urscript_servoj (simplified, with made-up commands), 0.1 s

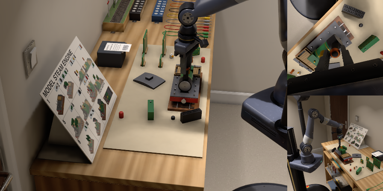R joints -51 25 92 0 63 -155, 318 324 1011, -1 0 -100, -43 90 0, 32. Torso joints 517. Base. Camera -940 1310 1904, 71 -45 -54, -54 -84 0
servoj([-0.8949, 0.4421, 1.5995, 0.0045, 1.1077, -2.6986])
rq_move(182)
set_torso([0.517])
set_base([0.000, 0.000, 0.0000])

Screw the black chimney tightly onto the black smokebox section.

servoj([-0.8967, 0.4436, 1.5993, 0.0028, 1.1079, -2.8832])
set_base([0.000, 0.000, -0.0001])
